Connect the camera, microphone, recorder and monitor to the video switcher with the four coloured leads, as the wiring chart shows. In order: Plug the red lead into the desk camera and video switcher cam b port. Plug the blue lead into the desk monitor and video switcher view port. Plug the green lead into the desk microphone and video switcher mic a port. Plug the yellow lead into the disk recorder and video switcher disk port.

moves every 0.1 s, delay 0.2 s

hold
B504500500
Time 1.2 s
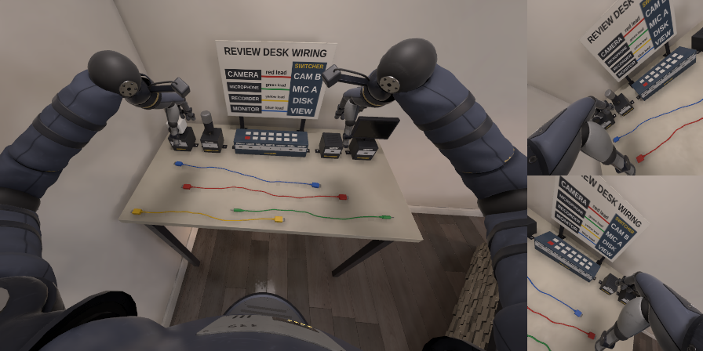C551 R554578355500600500511500599096t515488623i521606624m504606625r487607622l472604602e610570292 L443585362500600500489500401096t515512623i521394624m504394625r487393622l472396602e383572293

B514500501
B521500502
B518500502
hold
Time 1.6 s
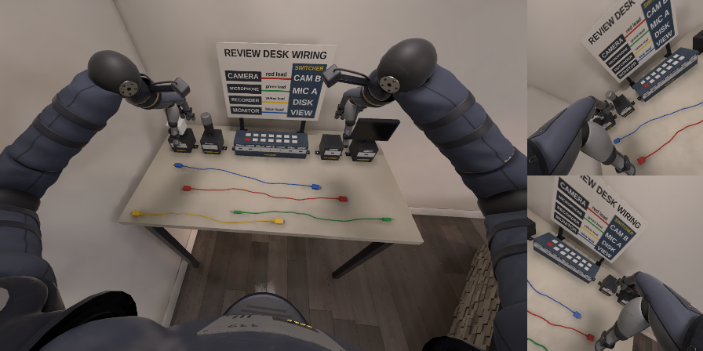C551 R554578355500600500511500599096t515488623i521606624m504606625r487607622l472604602e610570293 L443585363500600500489500401096t515512623i521394624m504394625r487393622l472396602e383572295

hold
hold
hold
hold
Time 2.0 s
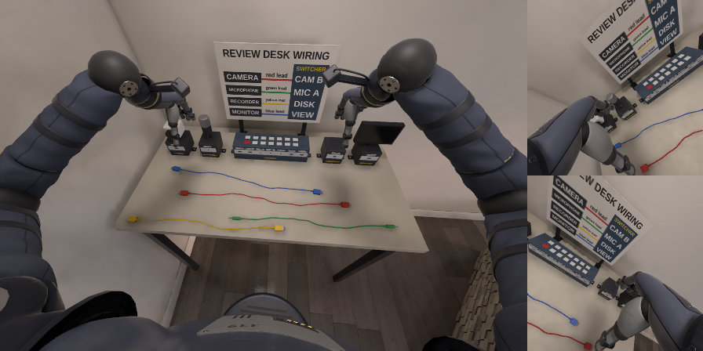C551 R554578355500600500511500599096t515488623i521606624m504606625r487607622l472604602e610570292 L443585362500600500489500401096t515512623i521394624m504394625r487393622l472396602e383572294

hold
hold
hold
hold
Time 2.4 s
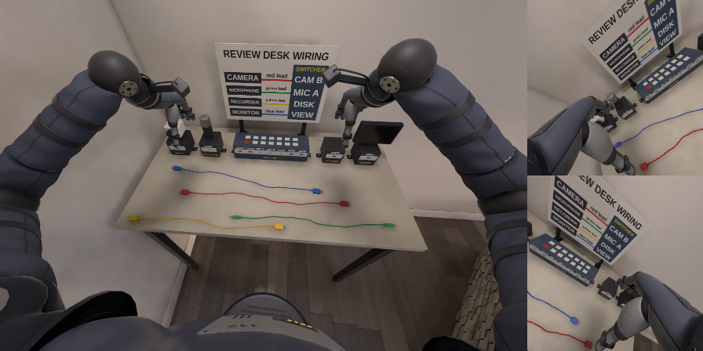C552 R554579354500600500511500599096t515488623i521606624m504606625r487607622l472604602e610570291 L443585362500600500489500401096t515512623i521394624m504394625r487393622l472396602e383572292

R500500498 L500500498
R500508501e500507500 L500508501e500507500
R500517502e500516500 L500517502e500516500
R500523501e500521500 L500523501e500521500
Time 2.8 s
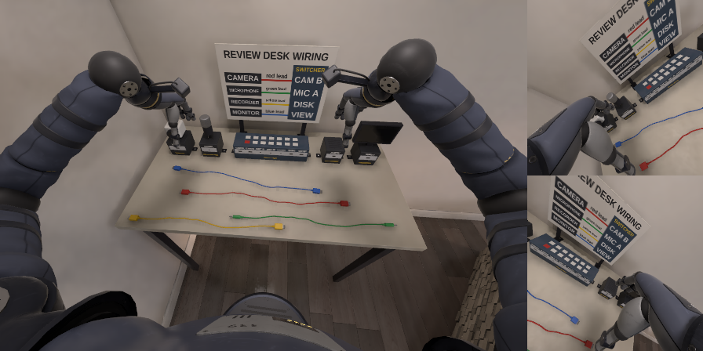C551 R554579355500600500511500599096t515488623i521606624m504606625r487607622l472604602e610570292 L443585362500600500489500401096t515512623i521394624m504394625r487393622l472396602e383572294

R500524500e501523499 L500524500e500523499
R500523499e501522499 L500523499e500522499
R500520499e500521500 L500520499e500520499
R500515500e499518501 L500515499e500518501
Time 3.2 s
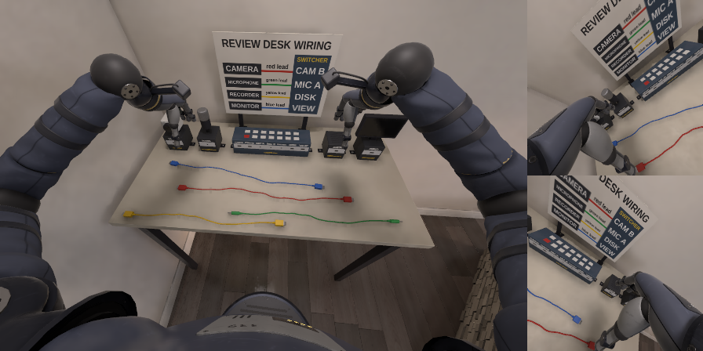C551 R554580355500600500511500599096t515488623i521606624m504606625r487607622l472604602e610569291 L443587362500600500489500401096t515512623i521394624m504394625r487393622l472396602e383572293

R500507500e499511502 L500508500e501512502
hold
hold
hold
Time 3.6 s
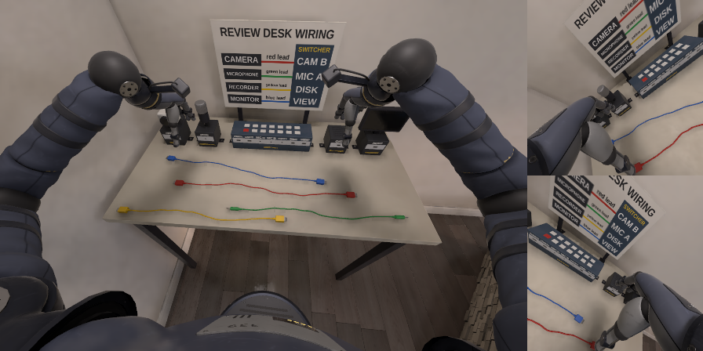C552 R554578354500600500511500599096t515488623i521606624m504606625r487607622l472604602e610570292 L443585362500600500489500401096t515512623i521394624m504394625r487393622l472396602e383573293

hold
hold
L500500500i499500500m500505500r500501500
Li497500500m500529496r500518501l500505503
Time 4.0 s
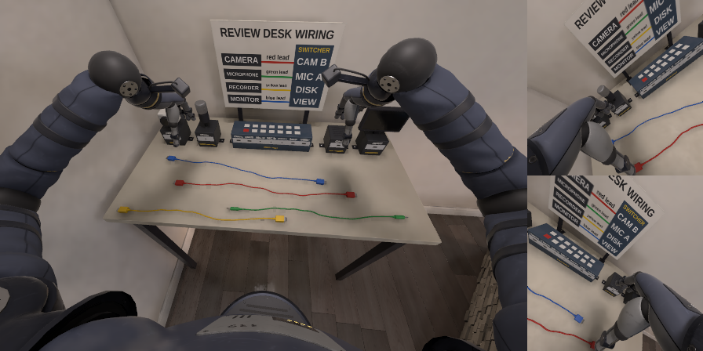C551 R554578355500600500511500599096t515488623i521606624m504606625r487607622l472604602e610570292 L443585362500600500489500401096t515512623i521394624m504394625r487393622l472396602e383573293

Li496500500m501553477r501547490l503533506
Li495500500m502551460r502562461l507560489
Lm502530456r502543450l507556460
Lr501516459l502528455
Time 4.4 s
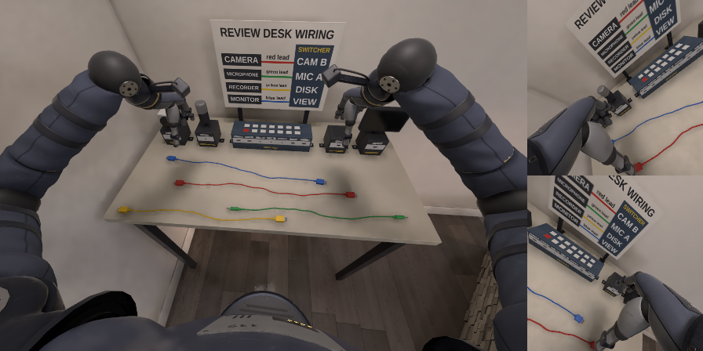C551 R554578355500600500511500599096t515488623i521606624m504606625r487607622l472604602e610570292 L443585362500600500489500401076t515512623i517395624m505447602r488444608l476433607e383573293

Ll501505473
Lm500500497r501500494
Lm500500499r501500498l501500498
Ll501500498
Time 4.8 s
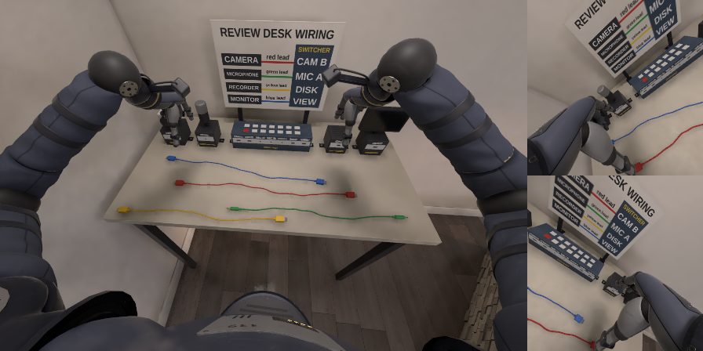C551 R554578355500600500511500599096t515488623i521606624m504606625r487607622l472604602e610570292 L443585362500600500489500401072t515512623i515395624m506456575r490460567l479462563e383572293

Ri498500500m500487500r500495501 Lr500500499
Ri496500500m500461491r500472499l501485506 Ll500500498
Ri495500500m501444468r501440477l505454502
Rm502455454r502443452l507437477
Ri498500500m502479461r505469448l506455454 Ll500499499
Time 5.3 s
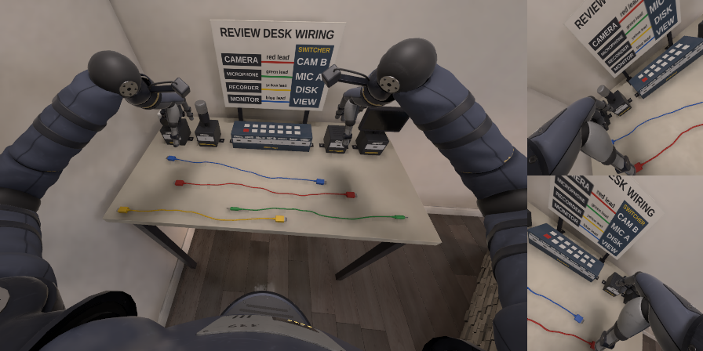C551 R554578355500600500511500599088t515488623i518605624m504577621r487586622l473594607e610570292 L443585362500600500489500401072t515512623i515395624m506456574r490460566l479462561e383572293

Rm501495480r502494470l504484459
Rr500499493l500500480
Rr500500498l500501494
Rr500500498l501500497
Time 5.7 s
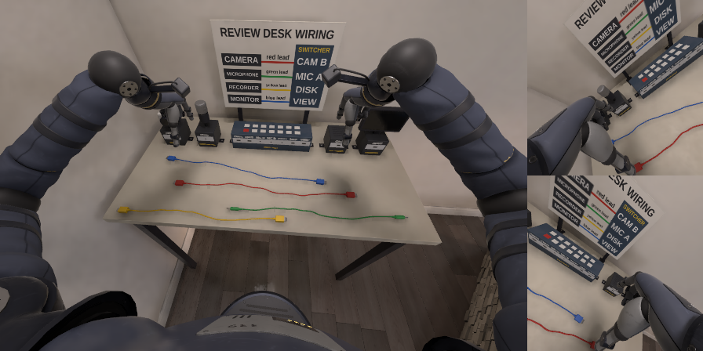C551 R554578355500600500511500599072t515488623i515605624m506544575r490540568l478539564e610570292 L443585362500600500489500401072t515512623i515395624m506456574r490460566l479461560e383573293

hold
hold
Rr500500499
hold
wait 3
